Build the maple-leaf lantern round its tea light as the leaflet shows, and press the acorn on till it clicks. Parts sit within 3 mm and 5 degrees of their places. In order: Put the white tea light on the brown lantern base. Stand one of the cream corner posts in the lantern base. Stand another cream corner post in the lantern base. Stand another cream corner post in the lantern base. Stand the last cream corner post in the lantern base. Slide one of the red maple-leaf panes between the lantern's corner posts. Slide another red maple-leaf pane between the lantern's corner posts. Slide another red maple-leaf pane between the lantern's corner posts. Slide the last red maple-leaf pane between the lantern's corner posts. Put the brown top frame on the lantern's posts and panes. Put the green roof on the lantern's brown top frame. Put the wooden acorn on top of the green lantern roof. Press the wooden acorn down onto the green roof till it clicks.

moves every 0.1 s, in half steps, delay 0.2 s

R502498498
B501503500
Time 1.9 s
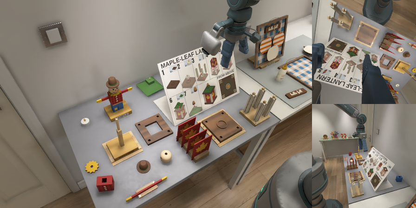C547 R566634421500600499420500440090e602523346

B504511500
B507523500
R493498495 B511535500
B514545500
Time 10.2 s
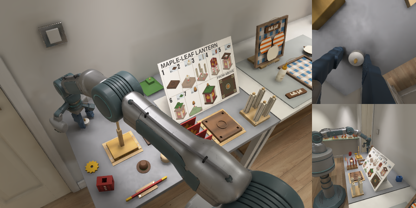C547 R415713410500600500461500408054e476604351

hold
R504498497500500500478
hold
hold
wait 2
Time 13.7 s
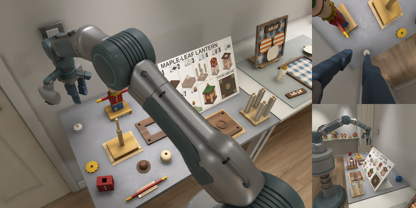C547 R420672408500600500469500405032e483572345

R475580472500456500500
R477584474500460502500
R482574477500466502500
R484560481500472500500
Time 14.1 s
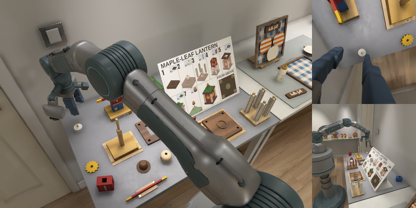C547 R415685404501600500495500400054e479578345

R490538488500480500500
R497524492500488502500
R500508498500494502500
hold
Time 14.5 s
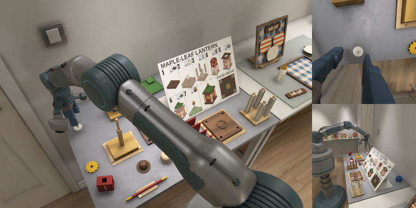C547 R412697401501600500513500401054e475587345

hold
hold
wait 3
R504510497
R504522497
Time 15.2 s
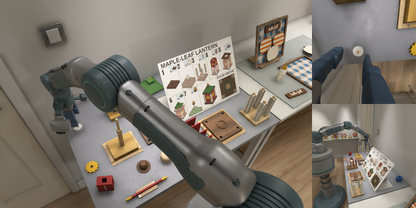C547 R411698401500600500515500401054e475587345

R503530495
R502530498
R502536498
R502540500
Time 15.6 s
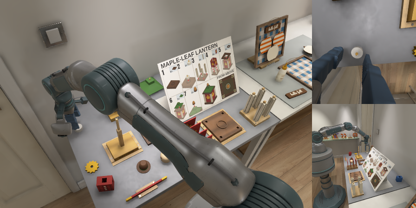C547 R411704400500600500515500401054e474591346

R502536502
R503524504
R504516501
R502508502
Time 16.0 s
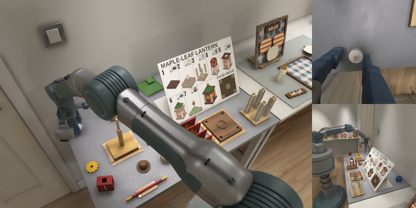C547 R411711400500600500515500401054e473596346

hold
hold
hold
R504498499500500500478
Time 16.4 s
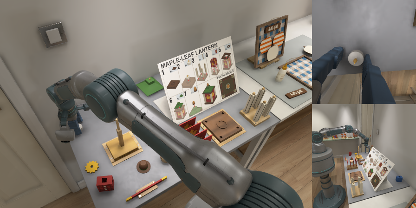C547 R411713401500600500515500401054e473599347

hold
hold
R502496498
hold
hold
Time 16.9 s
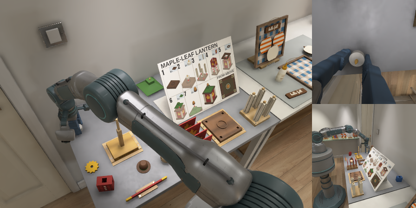C547 R411713401500600500515500401036e473599347

R504496499500500500494
hold
hold
R504478499
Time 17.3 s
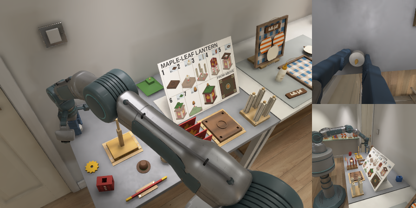C547 R411713401500600500515500401036e473599347

R506456499
R518424499
R536402497
R553386499
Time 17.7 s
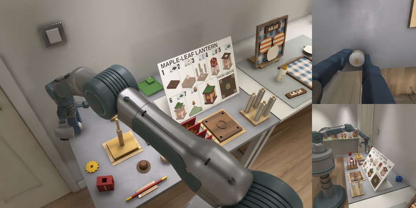C547 R412708401500600500515500401036e474595346

R565384500
R573392501
R586408501
R604440499
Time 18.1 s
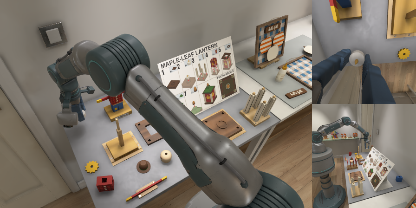C547 R422686401499600500515501401036e481574344

R622468500
R630490501
R634496500
R634500500
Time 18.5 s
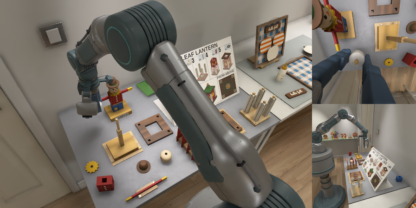C547 R444675401499600500515500401036e494555342

R634500500
R632500500
R632500500
R634500500
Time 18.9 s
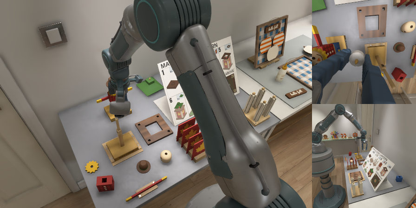C547 R471675401499600500515500401036e508545343

R634500500
R632498500
R632500500
R632500500
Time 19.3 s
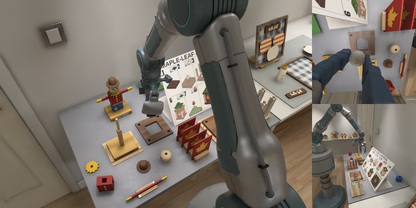C547 R502676402499600500515500401036e525538343

R632500500
R632500500
R632502500
R624502500
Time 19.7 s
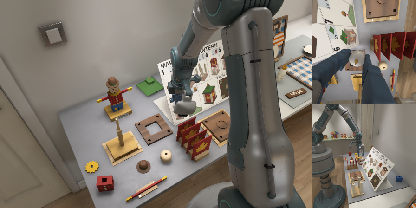C547 R529676402499600500515500401036e539536344

R614508500
R600530500
R590556502
R586574503
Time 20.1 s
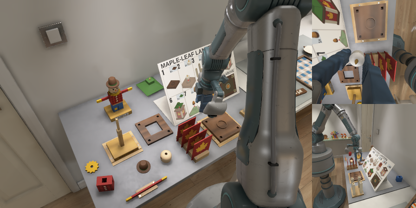C547 R553679402499600500515500401036e552537346

R586580501
R577574498
R565560498
R545540500
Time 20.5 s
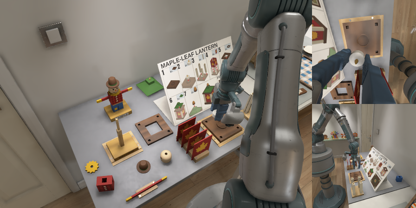C547 R568693402499600499515499401036e560544354

R528524499502500498500
R512510500
hold
R500498498
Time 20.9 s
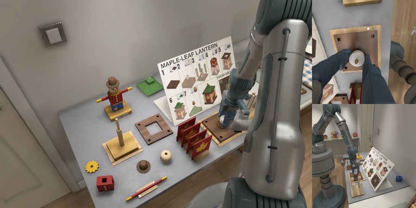C547 R577701403500600500515500401036e567551359

hold
hold
hold
R497498496
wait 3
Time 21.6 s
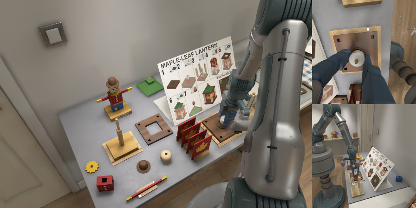C547 R577701403500600500515500401036e567552359

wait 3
R498506500
R496516503
R496520501
R498516498
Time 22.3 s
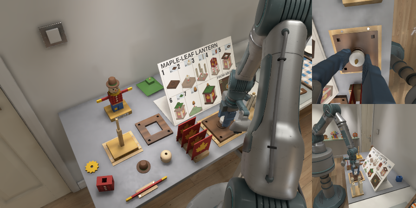C547 R576703403500600500515500401036e567552360

R500512498
R500510498
hold
R500500498
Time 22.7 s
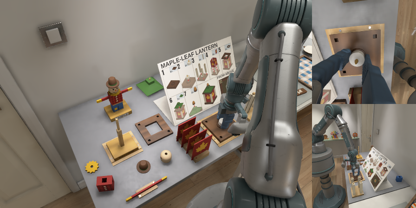C547 R576706403500600500515500401036e567555362

hold
hold
R500500498500500500511
hold
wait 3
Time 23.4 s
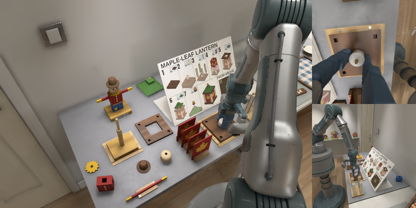C547 R576707403500600500515500401039e567556363

hold
hold
hold
hold
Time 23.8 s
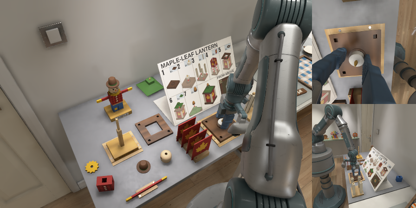C547 R576707403500600500515500401047e567556363

hold
R499496496
R499492494
R501478494
R501458496
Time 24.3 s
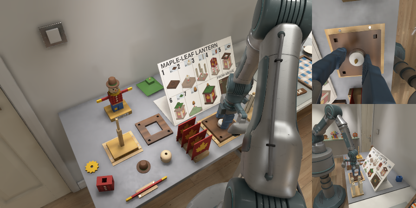C547 R576707403500600500515500401047e567556362

R502430498500502500500
R506406499500506500484
R521390504500514500500
R538388509500524500500
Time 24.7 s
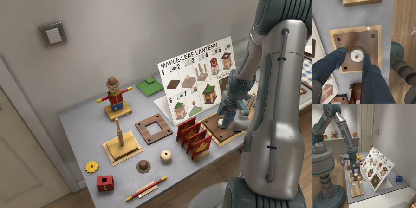C547 R576699403500600500514500401047e566550358

R556392516500536500500
R569402520500546500500
R582428526500556500500
R595454529500566500500
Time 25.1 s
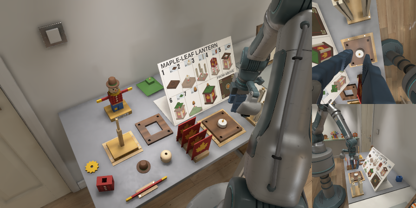C547 R585674406500600500494500400031e568537344

R608478535500574500500
R614490536500576500500
R610498535500574500500
R599500531500568500500
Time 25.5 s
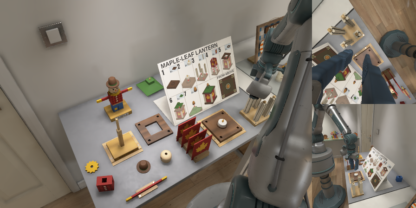C547 R602666412500600500454500411031e575539344

R575516523502552498500
R553530515502536498500
R526534508502518498500
R511526502
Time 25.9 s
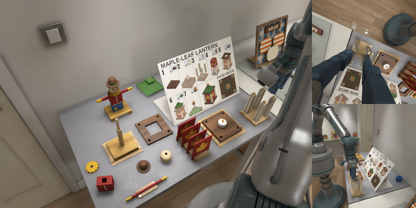C547 R623667419499600500418499442031e586548349

R500514498
hold
R500498498500500500500
hold
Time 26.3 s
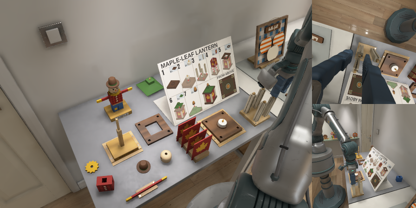C547 R626674420500600500414500449031e588553352

hold
R499496496
hold
hold
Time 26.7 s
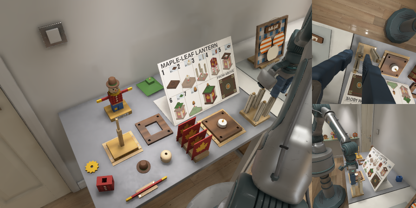C547 R626674420500600500414500449031e588553352

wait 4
R496510501
R494524503
R496540503
R500548500
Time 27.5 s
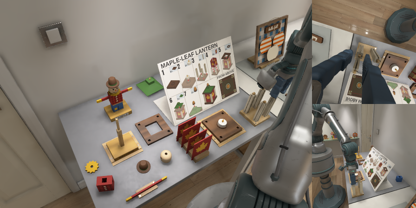C547 R626676420500600500414500449031e589554353

R502550500
R504546499
R504536499
R502524498
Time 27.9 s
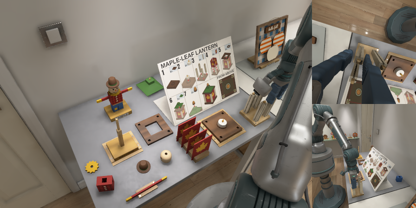C547 R626685421500600500414500449031e590559356

R500510498
hold
hold
hold
